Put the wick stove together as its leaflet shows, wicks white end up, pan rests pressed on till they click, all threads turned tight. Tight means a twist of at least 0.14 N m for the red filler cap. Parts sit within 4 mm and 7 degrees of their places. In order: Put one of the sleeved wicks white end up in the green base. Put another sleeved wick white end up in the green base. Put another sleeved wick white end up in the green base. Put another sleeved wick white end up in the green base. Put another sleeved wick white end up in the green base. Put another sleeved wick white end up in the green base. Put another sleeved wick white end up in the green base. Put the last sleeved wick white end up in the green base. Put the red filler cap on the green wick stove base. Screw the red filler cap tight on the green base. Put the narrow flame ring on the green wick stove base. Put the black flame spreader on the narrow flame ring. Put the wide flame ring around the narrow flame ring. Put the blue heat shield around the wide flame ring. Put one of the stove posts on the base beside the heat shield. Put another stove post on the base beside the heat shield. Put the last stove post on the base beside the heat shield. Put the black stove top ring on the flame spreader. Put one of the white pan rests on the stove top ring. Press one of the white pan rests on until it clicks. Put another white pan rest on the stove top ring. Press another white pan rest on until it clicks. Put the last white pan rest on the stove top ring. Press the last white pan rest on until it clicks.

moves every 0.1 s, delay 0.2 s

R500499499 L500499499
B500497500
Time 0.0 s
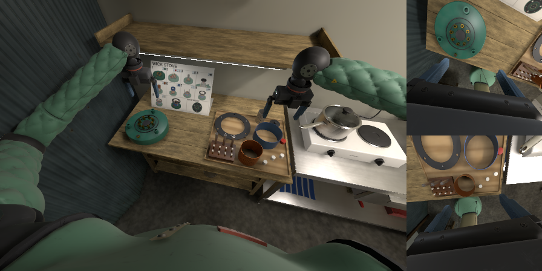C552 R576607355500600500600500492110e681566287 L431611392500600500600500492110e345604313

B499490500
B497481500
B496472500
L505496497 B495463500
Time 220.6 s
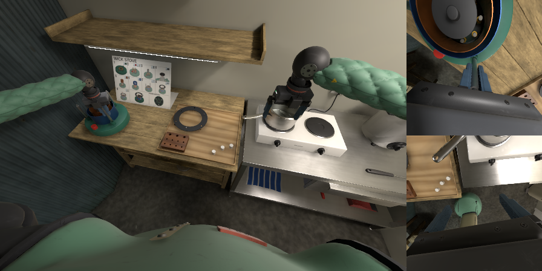C552 R576607355500600500600500492110e681566287 L363651401500600500595500530013e316568285

hold
hold
L501500498
L500501498
L500504498
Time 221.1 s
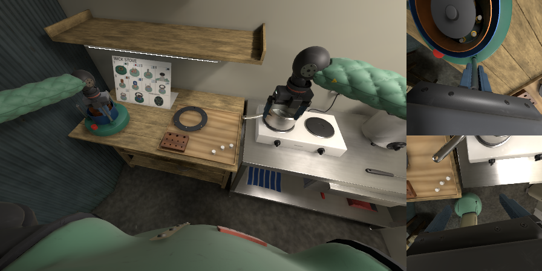C552 R576607355500600500600500492110e681566287 L363651401500600500595500530013e316569285

L500507499
L501509499
L501510499
L501509499
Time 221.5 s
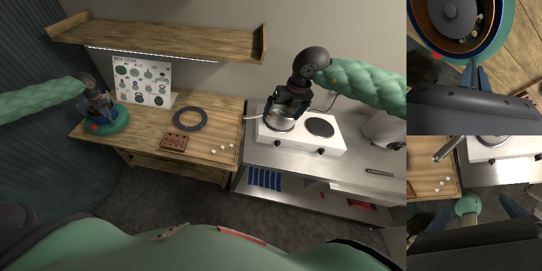C552 R576607355500600500600500492110e681566287 L363655401500600500595500530013e317570286

L501507499
L501503498
hold
hold
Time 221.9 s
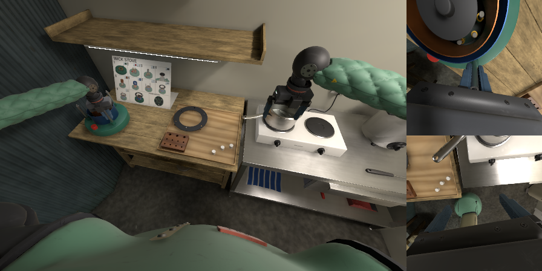C552 R576607355500600500600500492110e681566287 L363659401500600501595500530013e317571286

L501498499499500500511
hold
hold
hold
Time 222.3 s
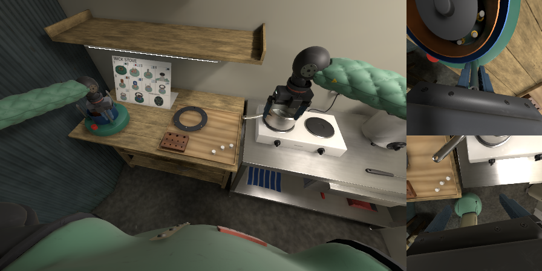C552 R576607355500600500600500492110e681566287 L363659401500600500595500530024e317571286

hold
hold
hold
hold
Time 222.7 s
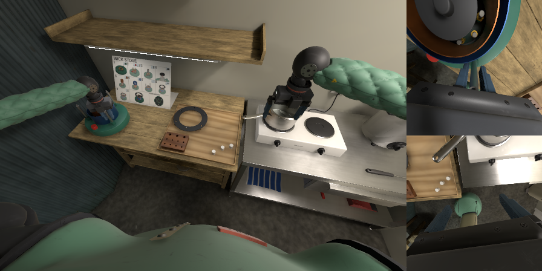C552 R576607355500600500600500492110e681566287 L363659401500600500595500530024e317571286

hold
L500497498
hold
L501498499
hold
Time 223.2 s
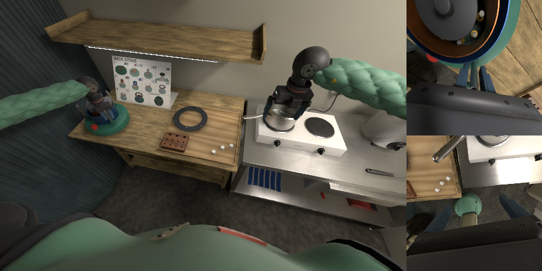C552 R576607355500600500600500492110e681566287 L362658401500600500595500530024e317571286

hold
hold
L501492499
L501483498
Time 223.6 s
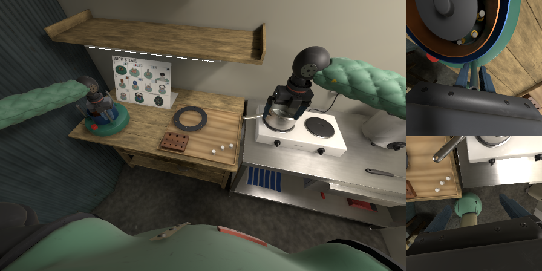C552 R576607355500600500600500492110e681566287 L363658401500600500595500530024e317571286

L501470498501501500500
L502459498500501500530
L504450497500501500500
L508447496500501500500e499489502
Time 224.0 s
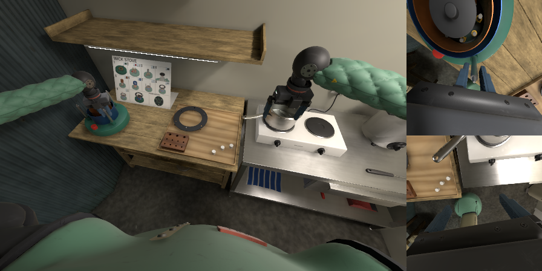C552 R576606355500600500600500492110e681566287 L363647401500600500596500529024e316568284

L517451492500502500500e500489504
L529460488500503500500
L539484485500503500500
L546505485500503500500
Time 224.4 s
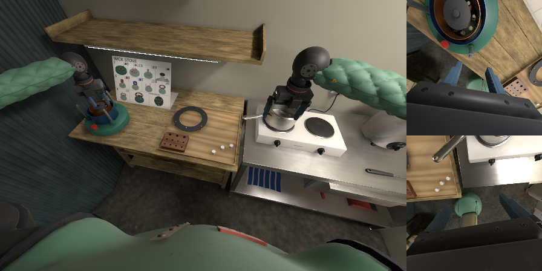C552 R576607355500600500600500492110e681566287 L370628398500600501596500526054e315562283

L551516490499503500500
L552519496
L553519501500503500500e519521533
L553518505500504500500e522521536
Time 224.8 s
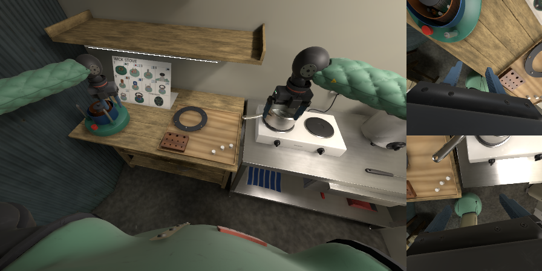C552 R576607355500600500600500492110e681566287 L393634394500600500597500522054e318568290

L552517508500504500500
L551517509500504500500
L550517511501503500500
L551517512501503500500
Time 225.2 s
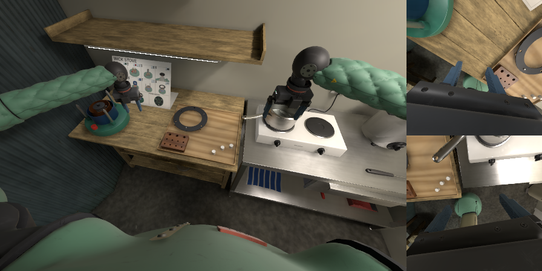C552 R576607355500600500600500492110e681566287 L415642398500600500599500516054e327576304

L550516512500503500500e535521538
L550516513500503499500e536520536
L550516513500503499500e538520535
L550517512500503500500
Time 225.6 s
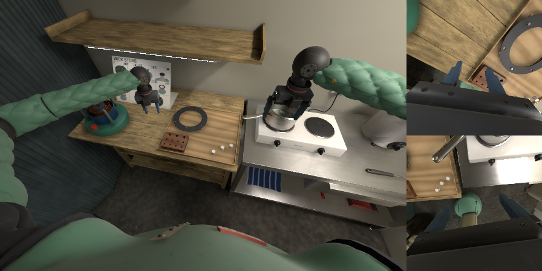C552 R575607355500600500600500492110e681566287 L436650404500600500599500512054e340585318

L549516512501503500500
L549517512501503500500
L549517513501503500500
L550517513500504500500e546515528
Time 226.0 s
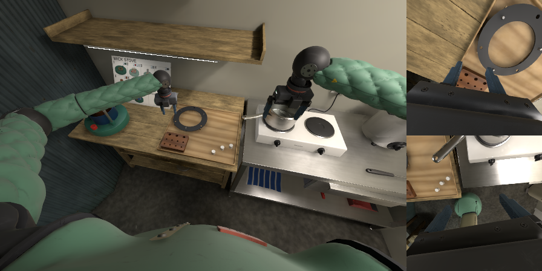C552 R575607354500600500600500492110e680566286 L455657409500600500600500508054e356593331

L549516512500503500500e546513526
L549516512501503500500e548514524
L548516512501503500500e549514522
L548516512500503499500e551513521
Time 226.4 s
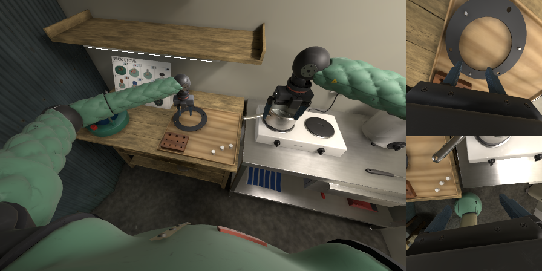C552 R575607354500600500600500492110e680566286 L476665415499600500600501503054e374599341

L544515511500503499500
L539513510501503500500
L529509507
L516504504
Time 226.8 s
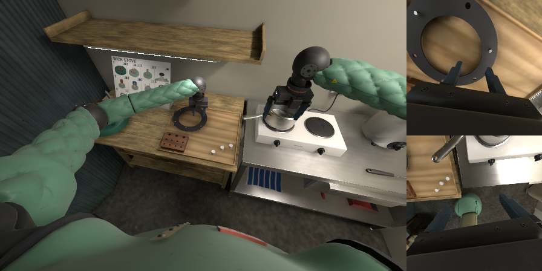C552 R575607354500600500600500492110e680566286 L498673421499600500600501498054e392604349

L506501502
hold
hold
hold
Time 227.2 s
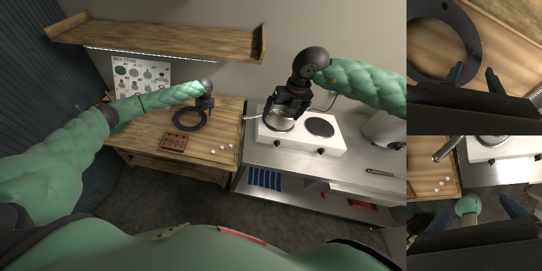C552 R575607354500600500600500492110e680566286 L500674422499600500600501498054e397605350

hold
hold
L498499499
hold
hold
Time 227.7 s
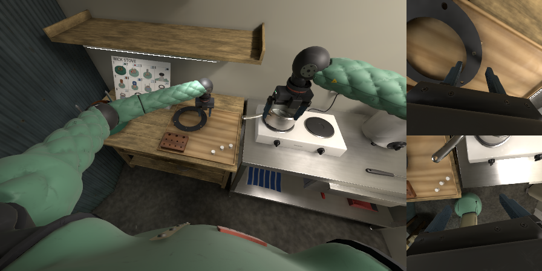C552 R575607354500600500600500492110e680566286 L500674422500600500600500498054e397605350

hold
L498502499
L498506499500501499500
L499512498
L499516498
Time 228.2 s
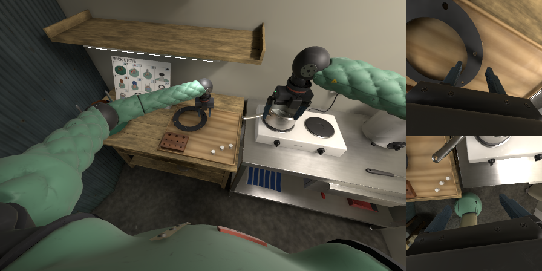C552 R575607354500600500600500492110e680566286 L500676422500600500600500498054e396606349

L499515498
L498510499
Le508500503
L499500498
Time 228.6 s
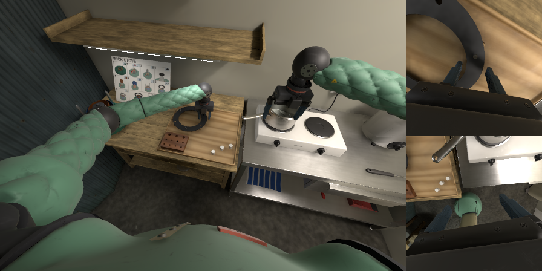C552 R575607354500600500600500492110e680566286 L500681422500600500600500497054e397608348

hold
L499499499500500500460
L499498500500500500460
L500498499500500500460
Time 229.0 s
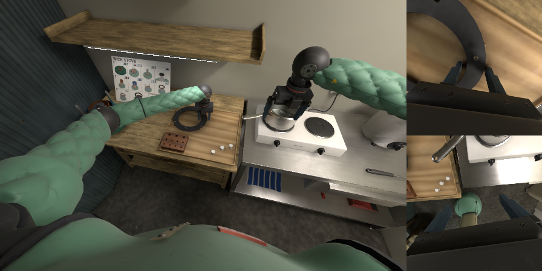C552 R575607354500600500600500492110e680566286 L500682422500600500600500497054e397608349

L499498499500500500462
hold
L499498499
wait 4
L499492499
L498483499
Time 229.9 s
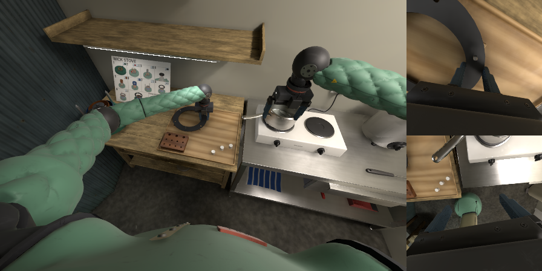C552 R575607354500600500600500492110e680566286 L500682422500600500600500497037e397608349

L490470497
L481461494
L469460492
L458463490e467482494
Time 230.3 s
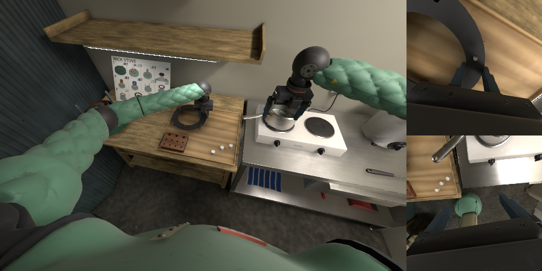C552 R575607354500600500600500492110e680566286 L496672420501600500600499498037e391604348

L451470488e463483490
L447474487e461485486
L446478486e461486483
L447480487e463487481
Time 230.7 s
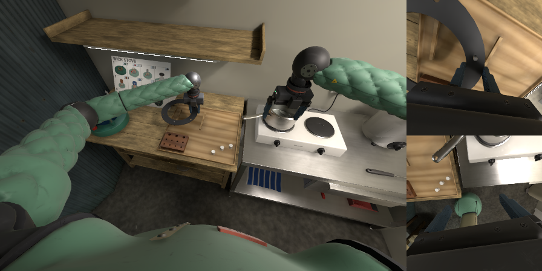C552 R575607354500600500600500492110e680566286 L477659416501600500600499498037e373597342

L446481488e464486480
L447481487e466486479
L446480489e467485478
L446480491e469484478
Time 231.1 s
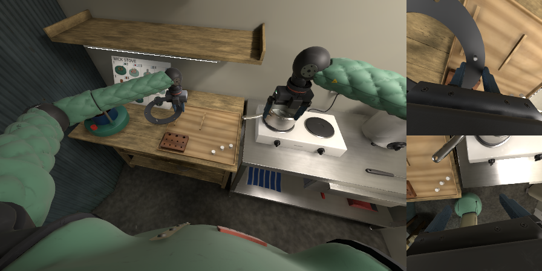C552 R575607354500600500600500492110e681566286 L458653411501600500600499497037e355590331

L445480493e471484478
L446479495e474484479
L446479498e477485480
L446479500e479484481
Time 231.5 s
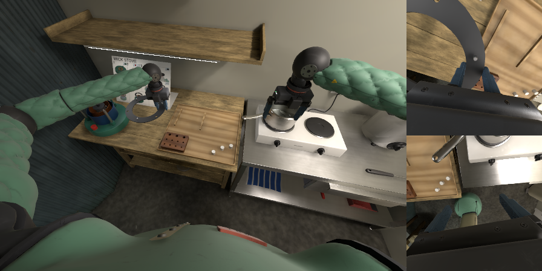C552 R575607354500600500600500492110e681566286 L435645408501600500600499497037e340583319

L447479503e482484483
L446477505500499502500e485485485
L447477507e488486488
L447478508
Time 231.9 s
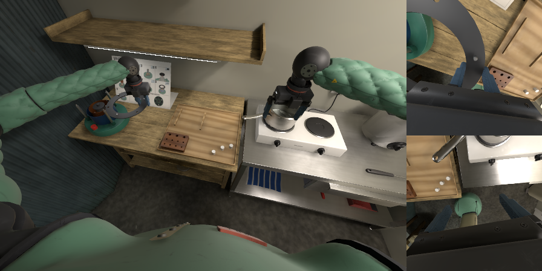C552 R576607355500600500600500492110e681566286 L412637409502600500600498497037e330575309

L449480509
L448482509
L446489510
L449499509
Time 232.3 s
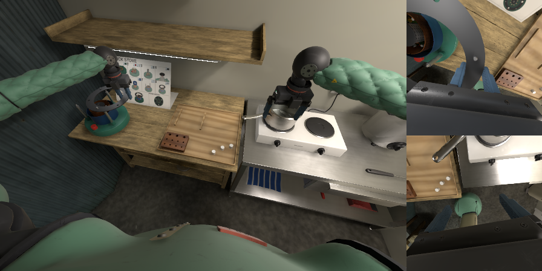C552 R576607355500600500600500492110e681566286 L386628413501600500600499498037e324569302

L459515507
L474527504e503506503
L488527502
L498516500
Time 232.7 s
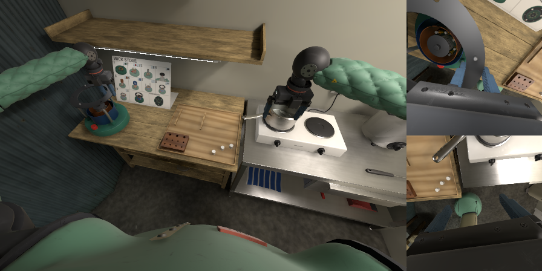C552 R576607355500600500600500492110e681566287 L369633417501600500600499498037e323569298

L502506498
hold
hold
hold
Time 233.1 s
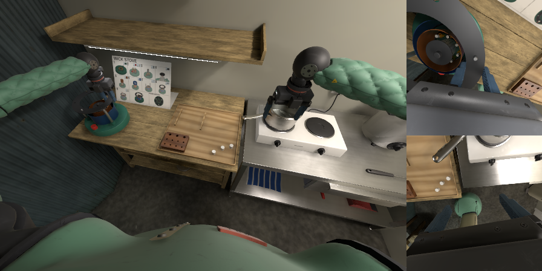C552 R576607354500600500600500492110e681566286 L368640417501600500600499498037e323570298

L500498499500500502500
hold
L501497499
hold
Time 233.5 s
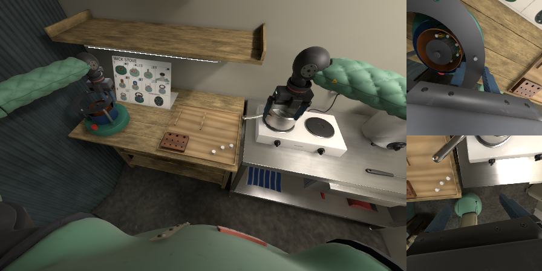C552 R576607355500600500600500492110e681566286 L367640417500600500600500498037e323570298

hold
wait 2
L501497499
L502496499
hold
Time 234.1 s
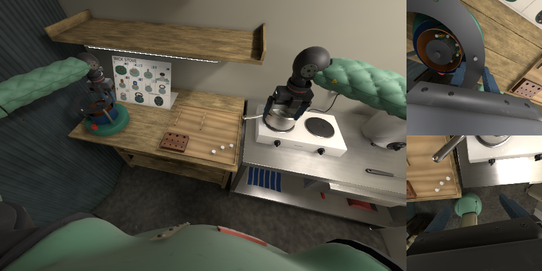C552 R576607355500600500600500492110e681566286 L368640417500600500600500498037e323570298

hold
L501497498
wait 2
L500498499
L500500499500499502500
L500504499
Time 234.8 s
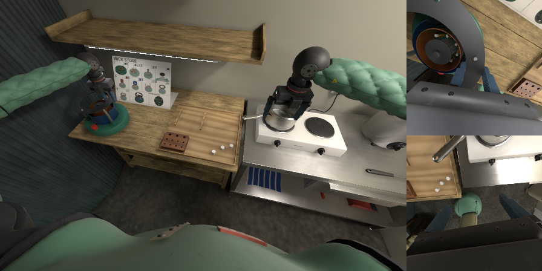C552 R576607355500600500600500492110e681566286 L368640417500600500600500498037e323570298

L501507499
L501507499500500501500
L500505499
L500502499
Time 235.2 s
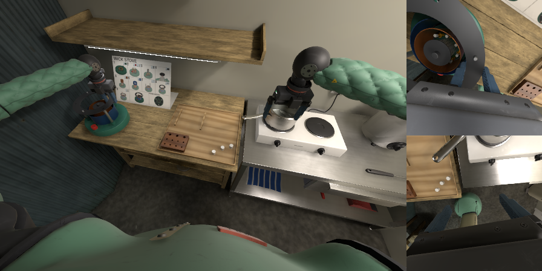C552 R576607355500600500600500492110e681566286 L368643417500600499600500499037e323572299

hold
hold
hold
L500498499500500500513
